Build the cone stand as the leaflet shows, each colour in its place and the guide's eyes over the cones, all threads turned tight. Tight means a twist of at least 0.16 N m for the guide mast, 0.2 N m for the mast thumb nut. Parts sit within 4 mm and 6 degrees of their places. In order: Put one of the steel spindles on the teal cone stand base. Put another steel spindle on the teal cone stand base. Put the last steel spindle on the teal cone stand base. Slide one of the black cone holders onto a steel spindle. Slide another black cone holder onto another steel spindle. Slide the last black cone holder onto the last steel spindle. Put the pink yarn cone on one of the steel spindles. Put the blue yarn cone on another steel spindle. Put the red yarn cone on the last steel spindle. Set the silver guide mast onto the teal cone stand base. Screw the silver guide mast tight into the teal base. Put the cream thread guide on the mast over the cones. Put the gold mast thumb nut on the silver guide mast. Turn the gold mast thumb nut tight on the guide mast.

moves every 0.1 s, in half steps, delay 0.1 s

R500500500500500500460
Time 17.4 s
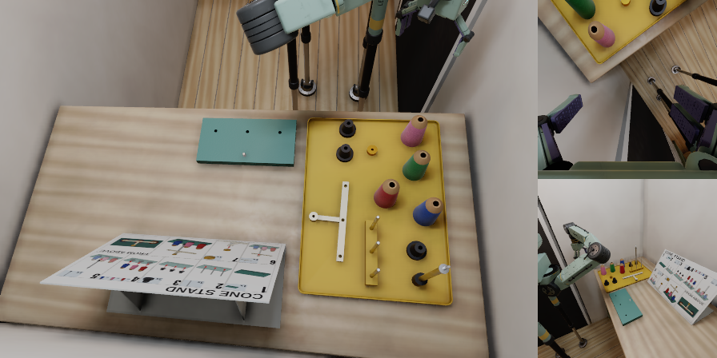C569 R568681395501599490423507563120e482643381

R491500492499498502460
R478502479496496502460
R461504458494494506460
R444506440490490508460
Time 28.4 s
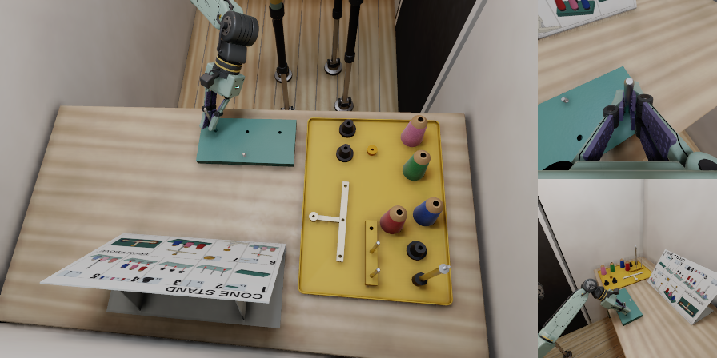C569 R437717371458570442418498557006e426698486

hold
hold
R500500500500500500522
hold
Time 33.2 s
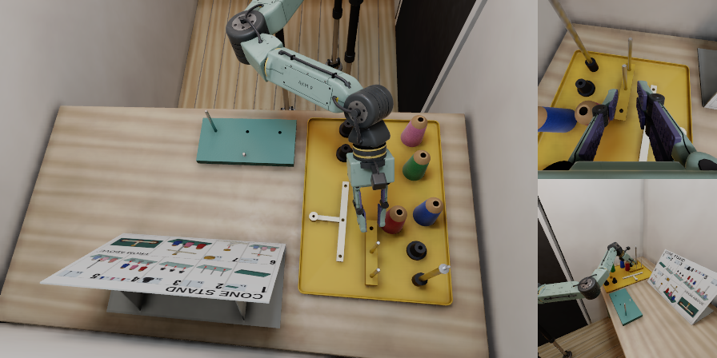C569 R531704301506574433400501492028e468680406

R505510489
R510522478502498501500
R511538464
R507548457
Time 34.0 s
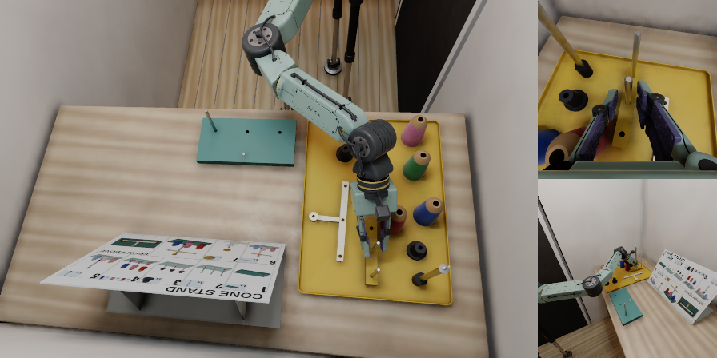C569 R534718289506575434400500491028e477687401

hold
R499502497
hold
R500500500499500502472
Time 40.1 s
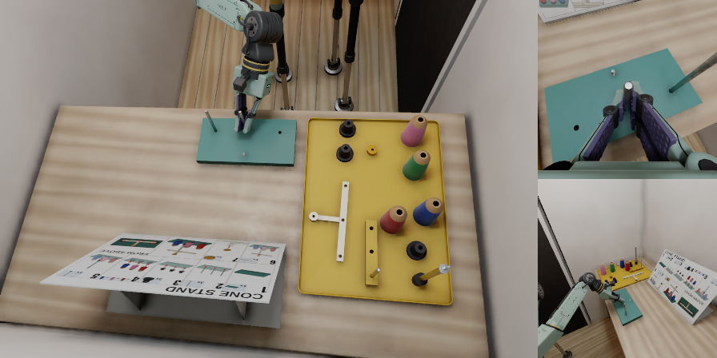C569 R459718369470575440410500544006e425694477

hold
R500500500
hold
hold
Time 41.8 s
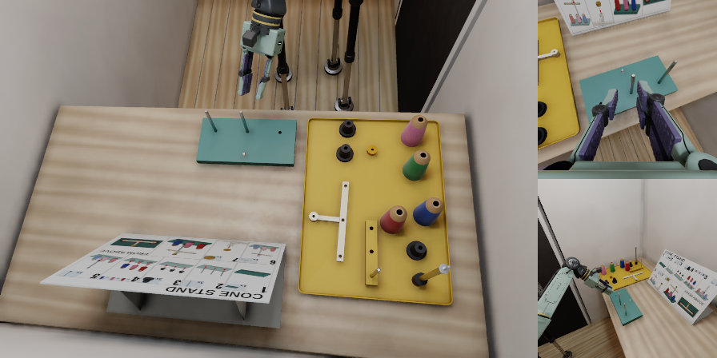C569 R469693381471574440410500543028e426679477

R571432465503488499500
R575448444504482498500
R576462430504478498500e532460418
R572478422503478499500e534470422
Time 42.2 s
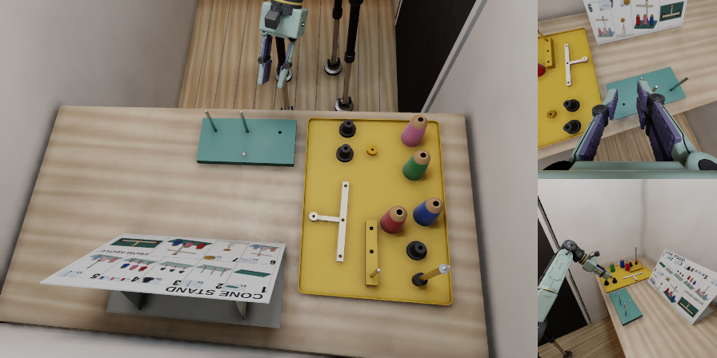C569 R486676373478576439406500534028e433663457

R570488417500480500500e537480421
R569496411501482498500e541486419
R565502411501482498500
R561506409498482499500
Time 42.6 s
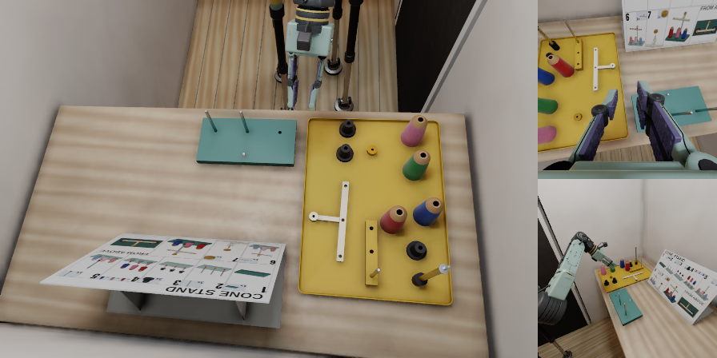C569 R499674357486577438402500522028e439660443

R557514408498482499500
R554522409501486498500e547508435
R551526407500492500500e550506437
R546532406497496501500e554508439
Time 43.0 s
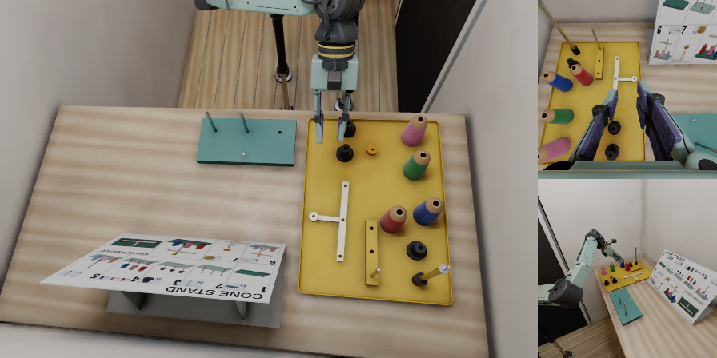C569 R512677337494578438400500510028e449661427

R542540406
R536546407
R534552407498498499500
R532556411
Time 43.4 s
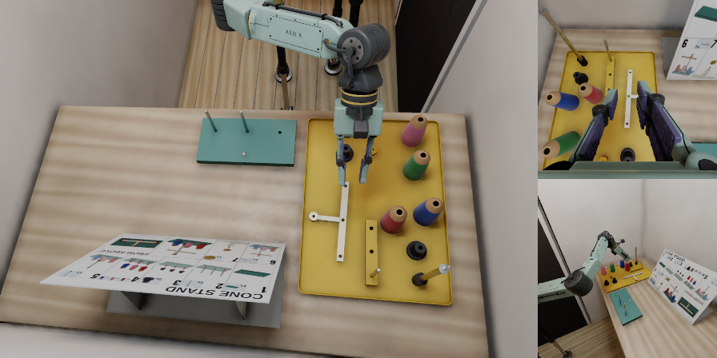C569 R522684317495578438400500508028e462664414

R530556410e560528455
R528556409e566526457
R527554415e566528461
R519544434497498501500
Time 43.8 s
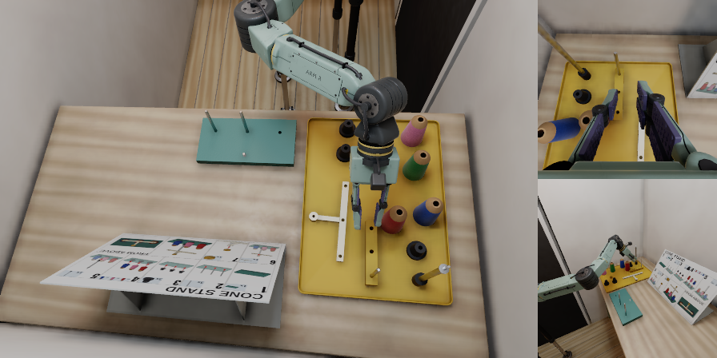C569 R529696297496579438400500507028e476670404

R512530455
R505516477
hold
hold
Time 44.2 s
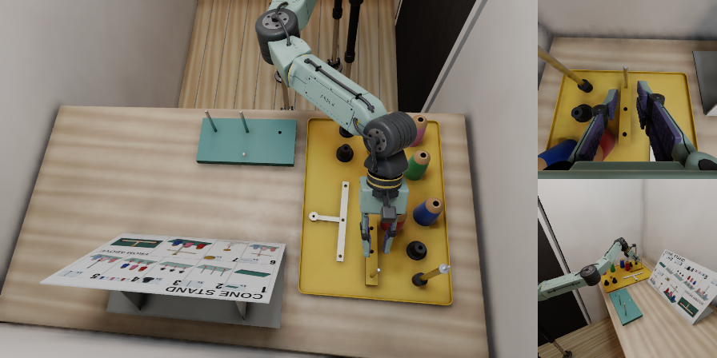C569 R532703287497578438400500506028e486673399

hold
hold
hold
R498500499
hold
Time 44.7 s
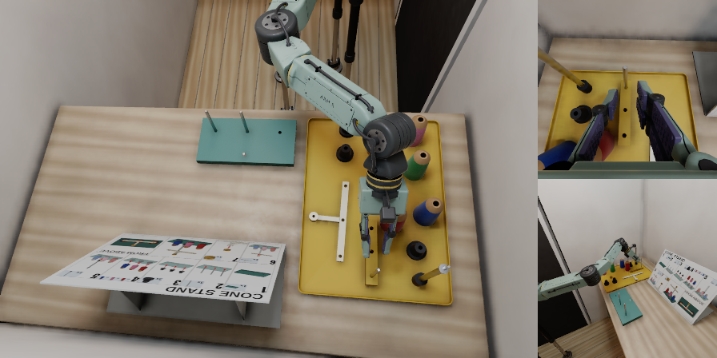C569 R532703287496578437400500506028e485674399

hold
hold
R504512491
R504524479
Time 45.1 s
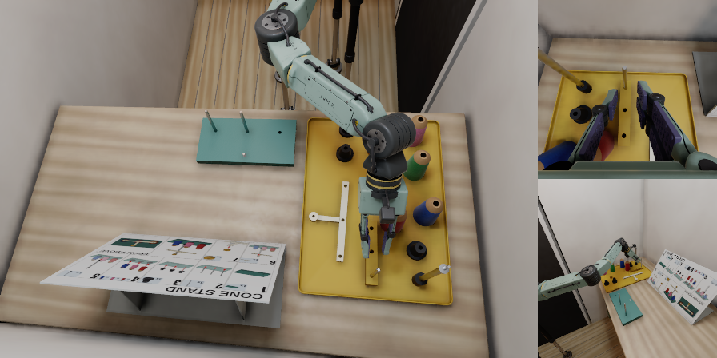C569 R532703287496578437400500506028e485674399

R504540464
R501550458
R500552460
R498544466
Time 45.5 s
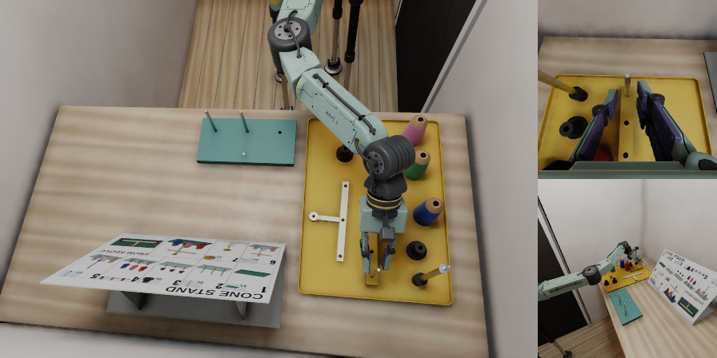C569 R533712279496578438400500506028e492678396

R499532473
R498522482
R498512492
hold
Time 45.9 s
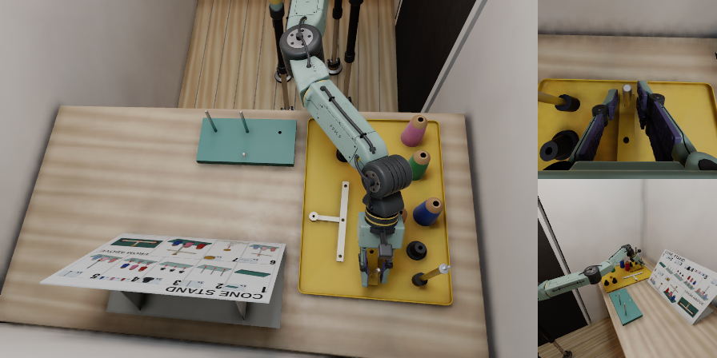C569 R532719274496578438400500506028e499682394

hold
R500500500500500500472
hold
hold
hold
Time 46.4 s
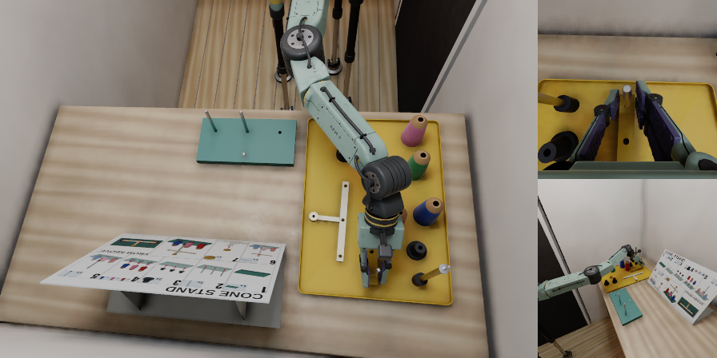C569 R532719274496578437400500506021e499682394

hold
hold
hold
hold
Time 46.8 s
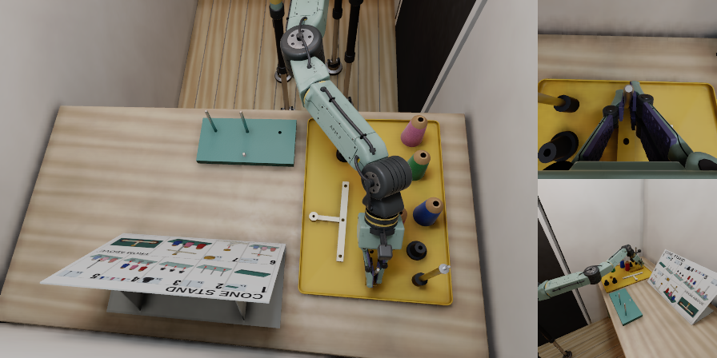C569 R532719274496578437400500506007e499682394

hold
hold
hold
hold
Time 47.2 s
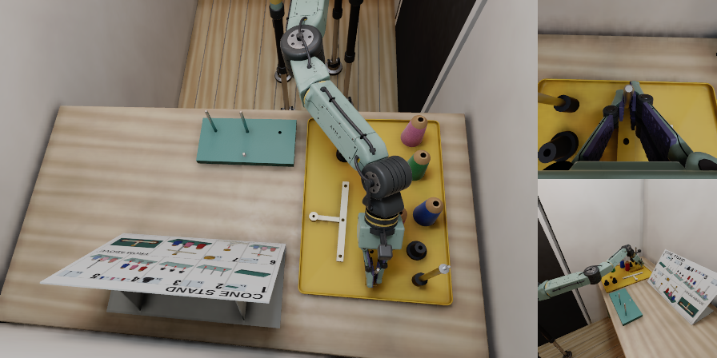C569 R532719274496578437400500506006e499682394

R501498498
hold
R503498499
hold
hold
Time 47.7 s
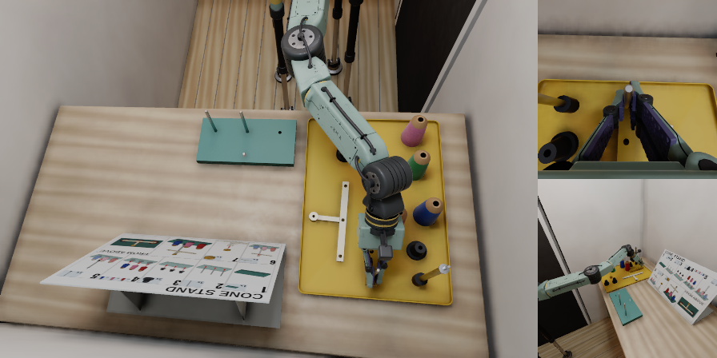C569 R532719273496578438400500506006e499682394

R502480501
R502460501
R501444503
R497440508e500464504
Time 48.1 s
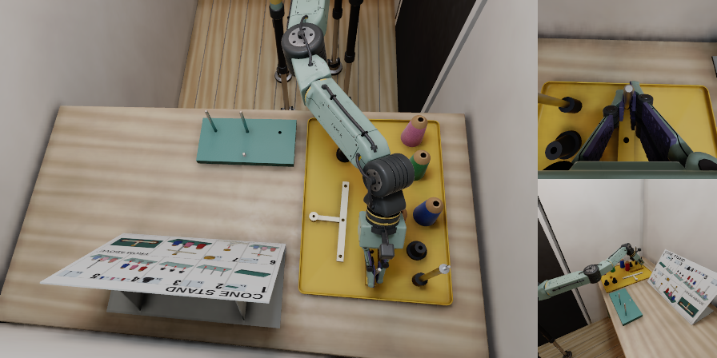C569 R533713274496578437400500506006e500679394

R484446525500502500500
R471458548
R459474571
R450484589502502501500
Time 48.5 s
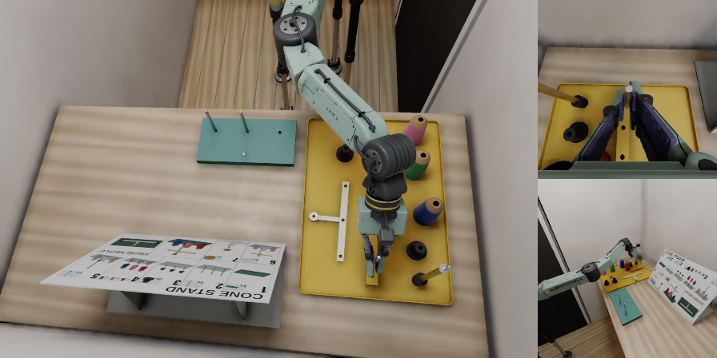C569 R529702281496577437400500507006e486674399

R445492596e391490551
R446496598503502499500e394492560
R446500598504504498500e409494560
R444502597503504499500
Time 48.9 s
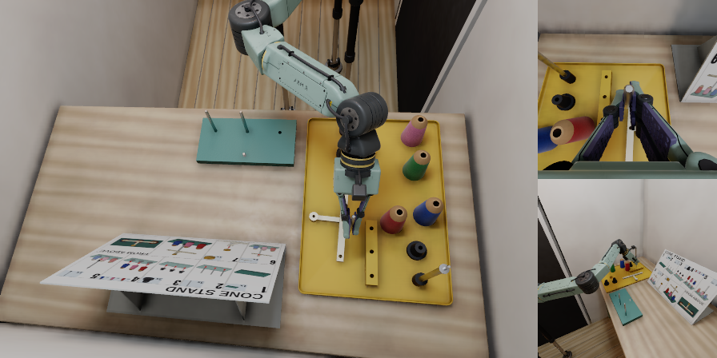C569 R519700299495577436400500508006e468672408

R444506597
R446508598503504499500
R446510598e433504574
R448510595503504499500e437502578
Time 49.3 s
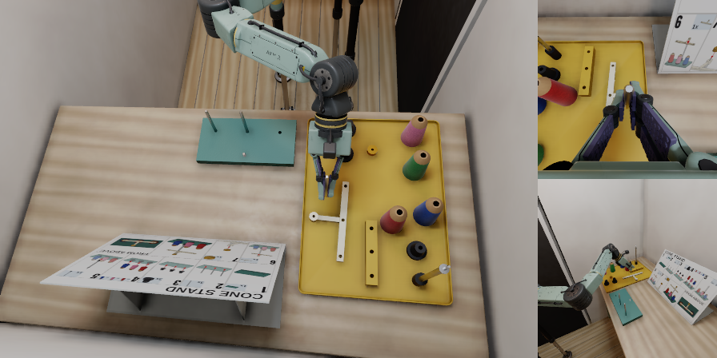C569 R507701321493577437401500511006e450673423

R447514597
R447518597
R445522596503504499500
R447522592
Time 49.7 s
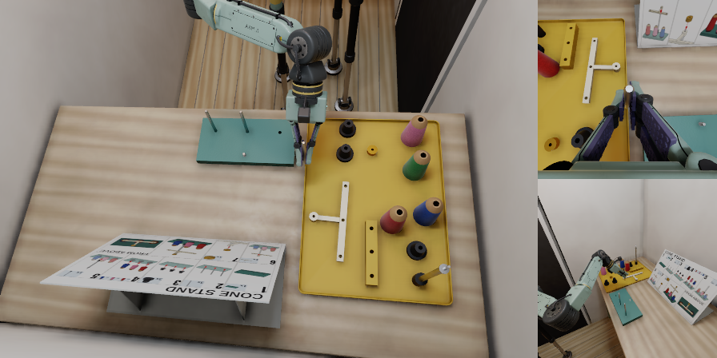C569 R496704342492577437401500512006e436676441

R448526595e460522603
R451526590500502500500
R462522570
R474516547503502499500
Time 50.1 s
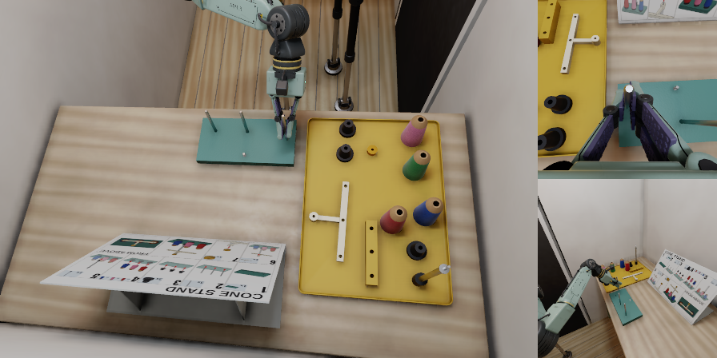C569 R485709361491577437401500514006e428681462

R488508523
R496504507
hold
hold
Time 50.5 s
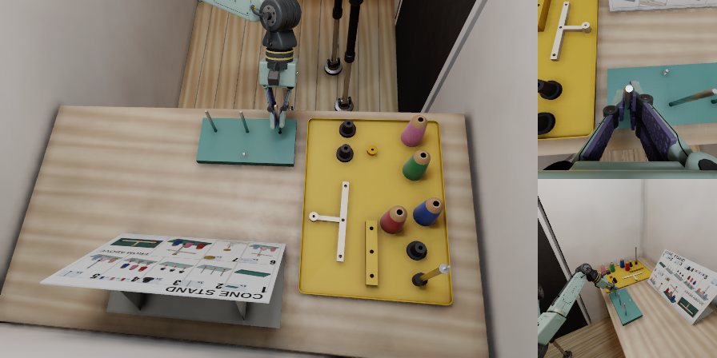C569 R481711368491578438401500515006e426684470

R497506501499500502500
R496514500498500503500
R497518501
R500520500
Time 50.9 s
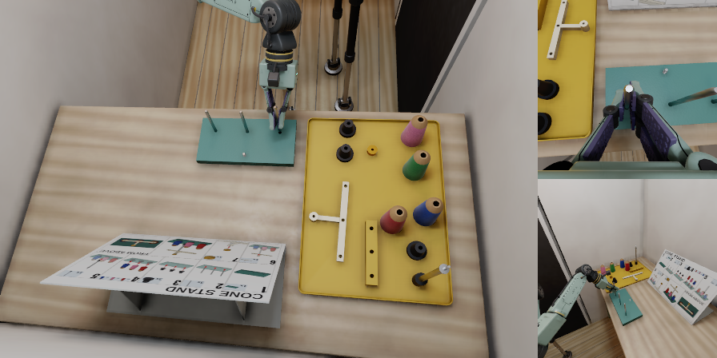C569 R481713368490578438401499515006e426684470

R500524500
R498524499
R500514500
hold
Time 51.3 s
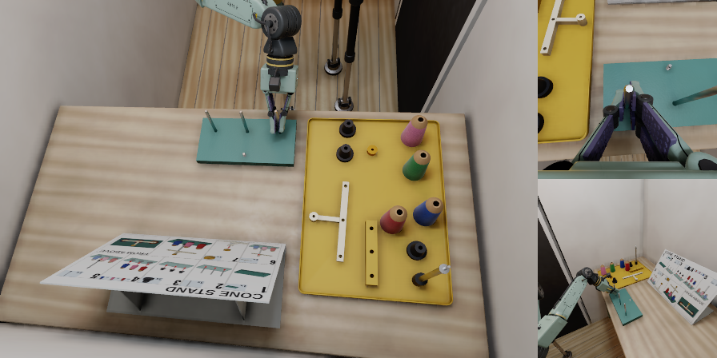C569 R481718368490577438401499515006e426687471

hold
R497500501502500501522
hold
R500500500
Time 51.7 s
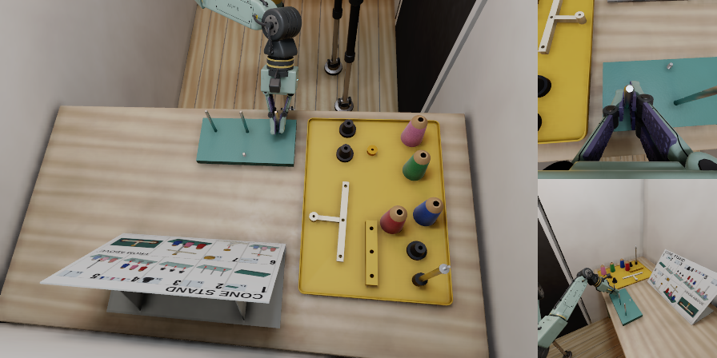C569 R481718368489578438401499515011e426687470

hold
hold
hold
hold
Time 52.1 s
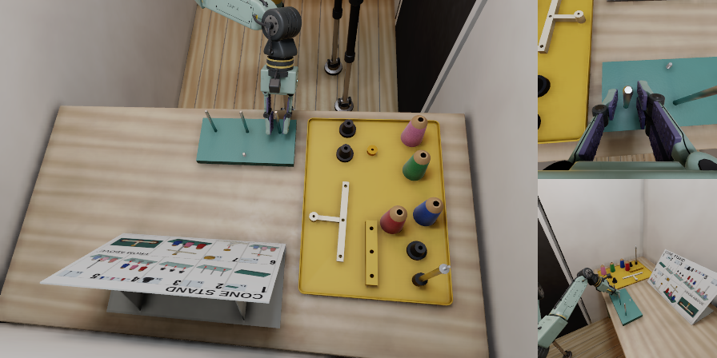C569 R481718368489578438401499515029e426687470

hold
hold
hold
R502486511
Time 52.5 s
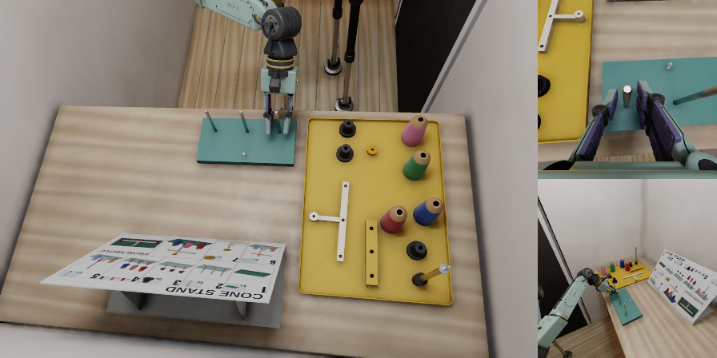C569 R481718368489578438401499515028e426687470

R502470523
R499454535
R494440546
R483428551e498470551
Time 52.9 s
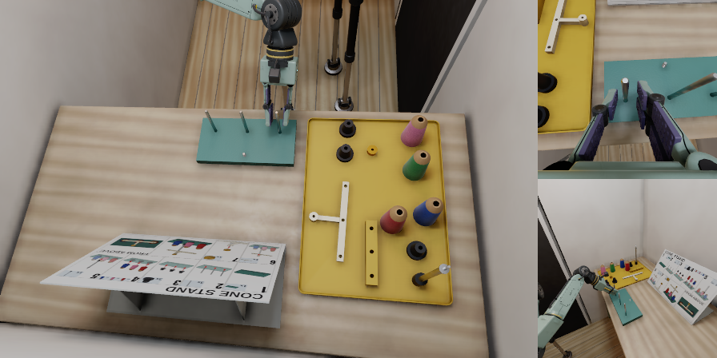C569 R481712372489578438401499515028e426685474

R474422552500498500500e499474561
R470416554e502476559
R474416552500498500520e504476553
R487418546e504470541
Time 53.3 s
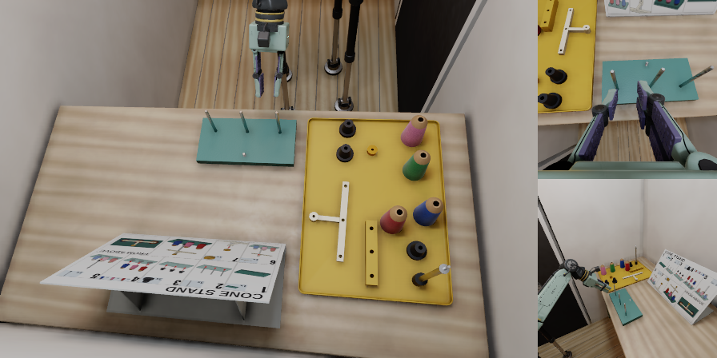C569 R476695384490577437401499514028e426679486

R506424539499498497500e506470520
R532446521e504464493
R556472498500496500500e506456466
R576502478e508454441
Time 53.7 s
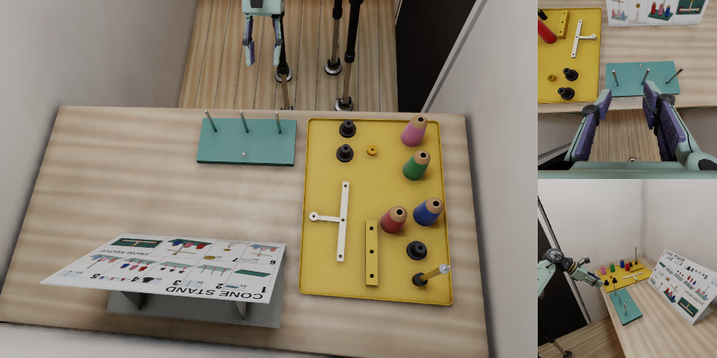C569 R477680392491577437401500513049e427672490

R585524464500498500500e511456424
R582540455e513460420
R579550451498496499500e517468418
R573556450e520478418
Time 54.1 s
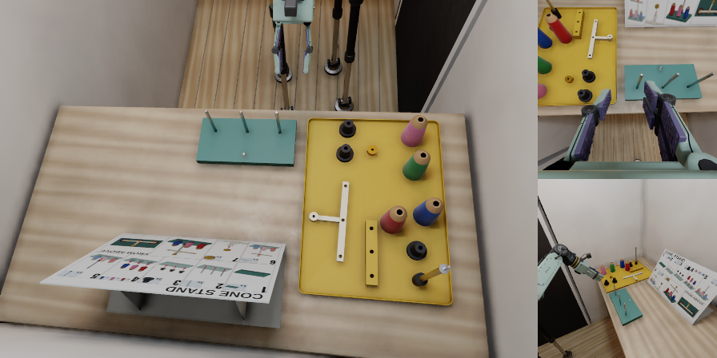C569 R494683385492577437401499511048e429662475

R569558449e522484414
R567562448e530486410
R563562450499498497500
R563564450
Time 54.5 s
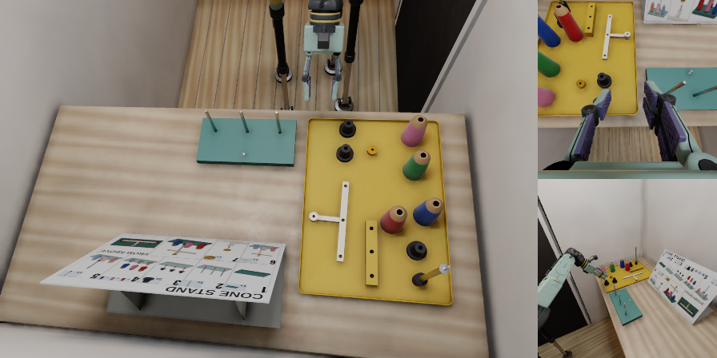C569 R510696374493577436401499510048e435657456

R557560453
R544548462
R528530475
R515514488
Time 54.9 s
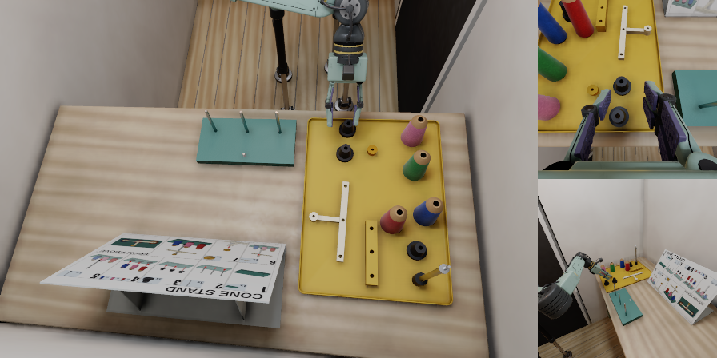C569 R522709365494577436400500509048e442659439

hold
hold
R498500499
hold
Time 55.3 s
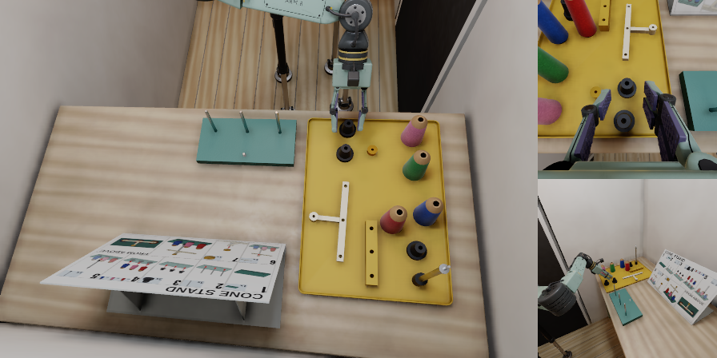C569 R524711363494577436400500509048e443659436

hold
R499516490500498500500
R499532476
R498544463
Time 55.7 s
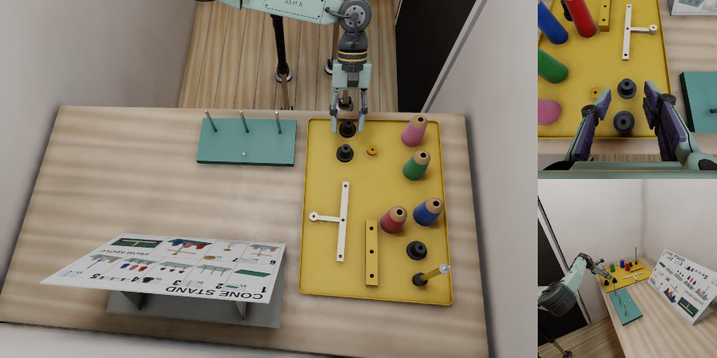C569 R524712362495577436400500509048e443660436

R497548460e510520478
R497542467
R498528477
R499514487
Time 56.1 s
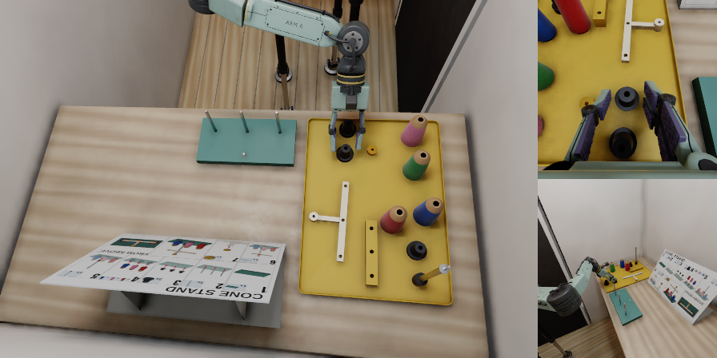C569 R523722354495577436400500508048e445666431

hold
hold
R499500502500500500460
R500500500500500500460
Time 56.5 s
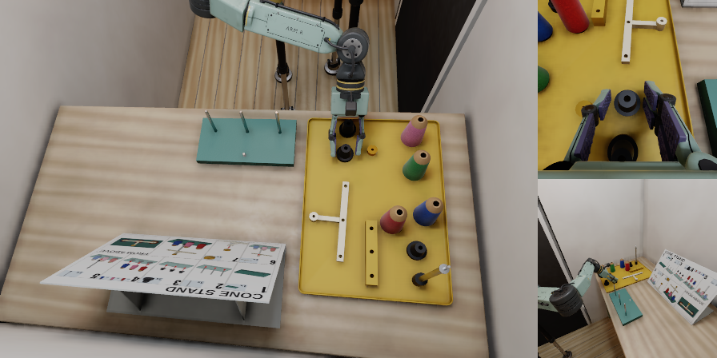C569 R523723353495577436400500508049e445666431

R500500500500500500460
R500500500500500500460
R500500500500500500463
hold
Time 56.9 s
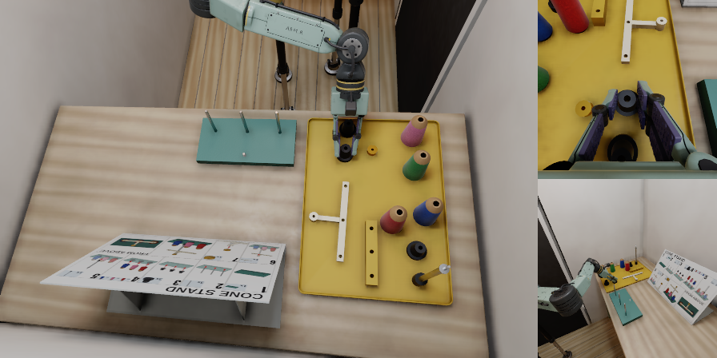C569 R523723353495577436400500508028e445666431

hold
hold
hold
hold
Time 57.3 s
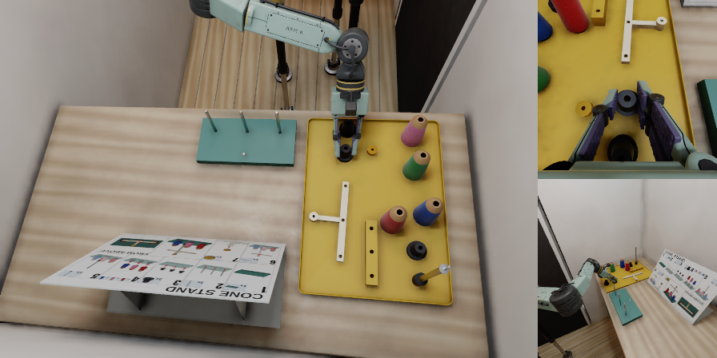C569 R523723353495577436400500508028e445666431

R499482502
R496462502
R481446507500504500500
R465436510500510500500
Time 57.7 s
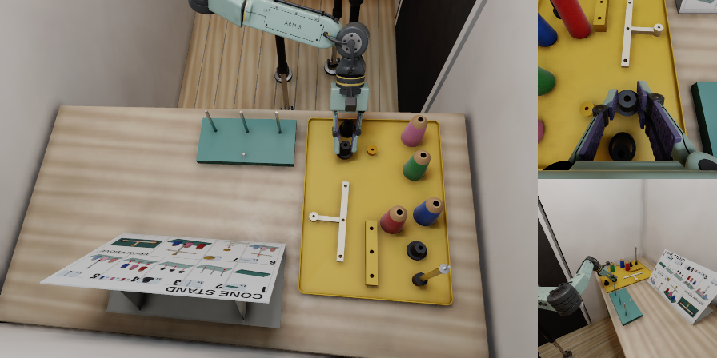C569 R522718353495577436400500509028e445664432

R448428518500514500500
R435424522502516501500
R426426526502516501500e475486557
R420432527500518500500e471508553
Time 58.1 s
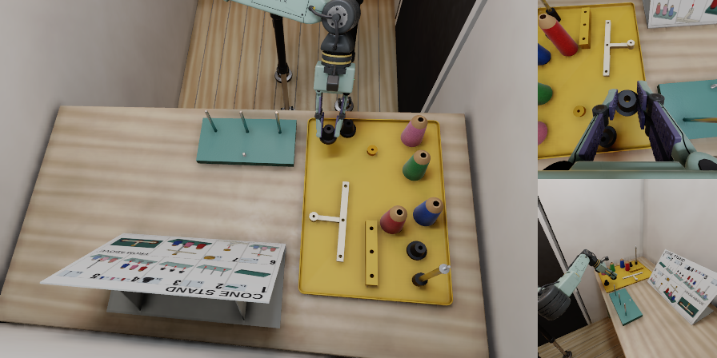C569 R510702357488577437402500519028e441658442

R415442528500518500500
R409448529499520502500
R406460532499520502500
R399472535502520501500
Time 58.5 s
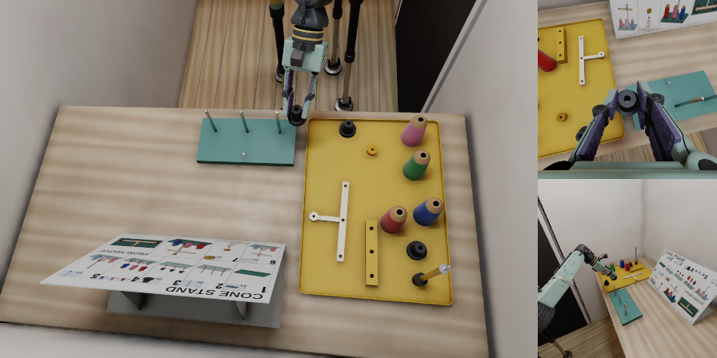C569 R491689364480576439405500532028e435659455

R399484535502520501500e481508573
R395490537500520500500e483512577
R398498536500518500500e484518576
R399504535500516500500e489522569
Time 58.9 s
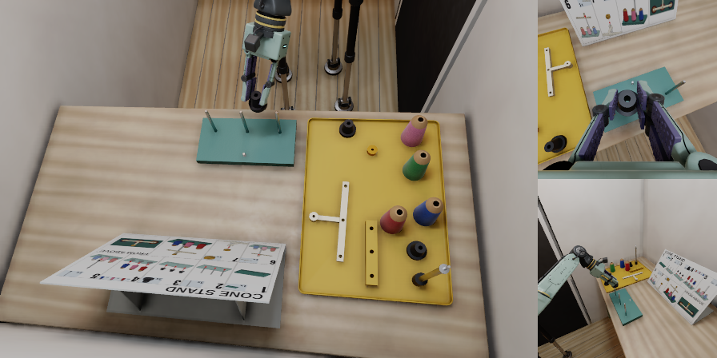C569 R469686372472577443411501545028e430661472

R399512535502516501500e490526567
R404514533502516501500e492528559
R426514526499514502500e497522546
R453512517499508502500e499514531
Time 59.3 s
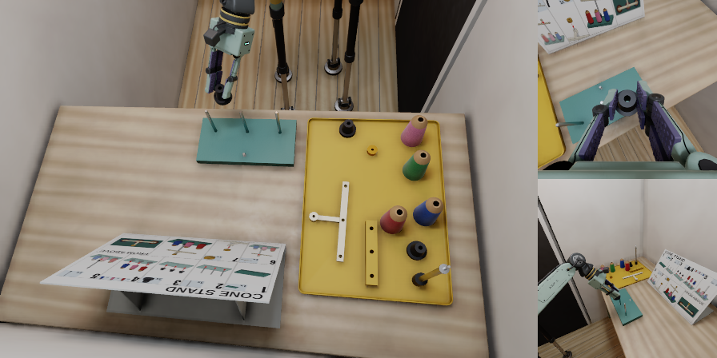C569 R446689380465577447417501556028e427668488

R477506509
R494502501500502500500
R501500498
hold
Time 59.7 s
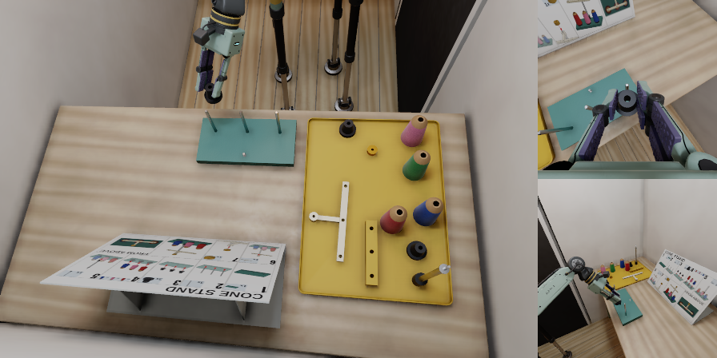C569 R443690381463577447418500558028e427669490

R498500499
R490500486
R479500470
R475502462
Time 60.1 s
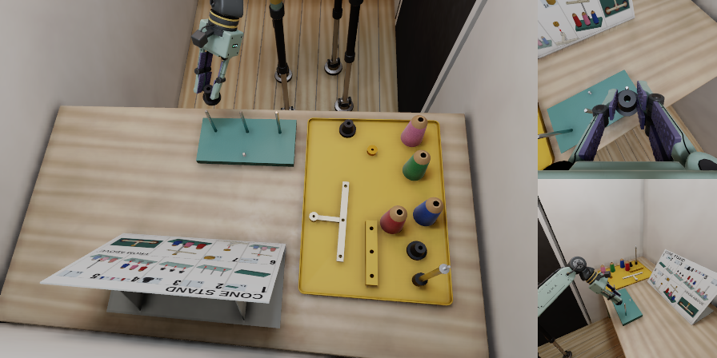C569 R441690377463577448418500558028e427669488

R477502466
R487508480
R496514495
R500518500
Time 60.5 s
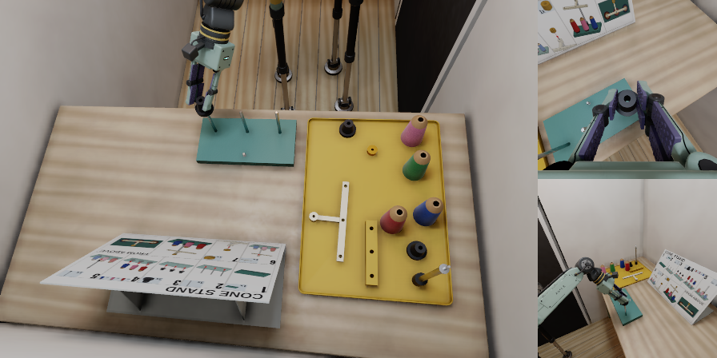C569 R438691373463577448418500557028e427670484

R500522500
R500534500e498510506
R499546502
R497564501
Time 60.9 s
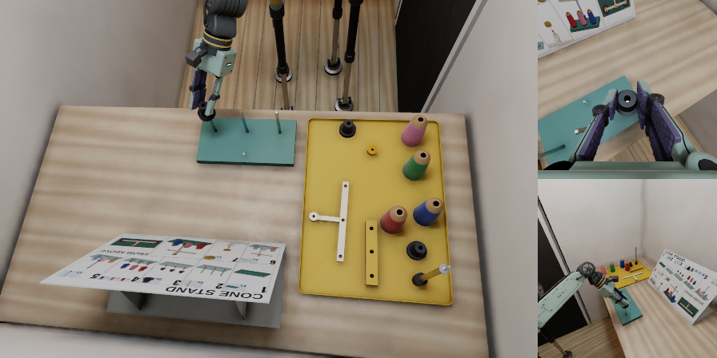C569 R438699373463577447418500558028e426674486

R499576502
R500574500
R500564500
R502548501
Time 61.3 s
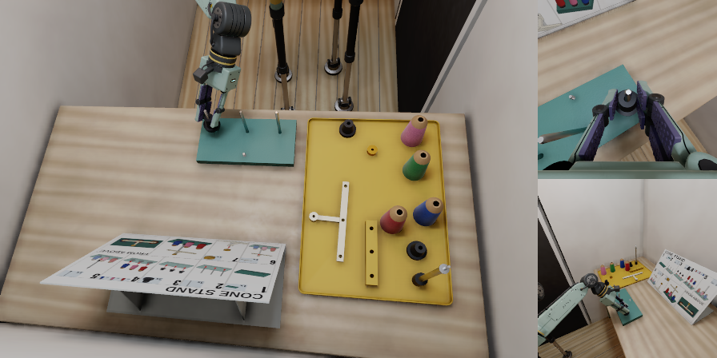C569 R437714373463577447418500557028e425683487

R501532503
R500516500
Re501492498
R500500500
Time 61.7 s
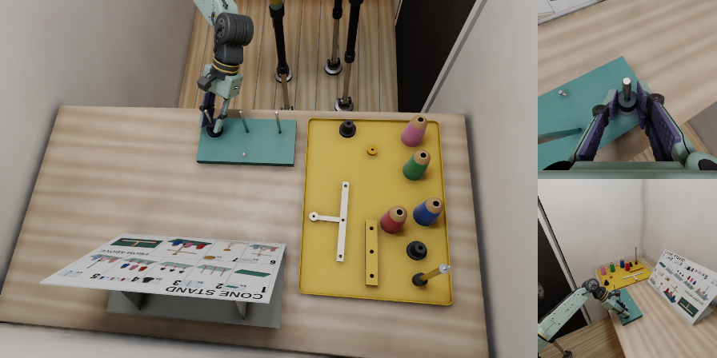C569 R437719373463577447418500558028e425685488

hold
hold
hold
R500500500500500500520
hold
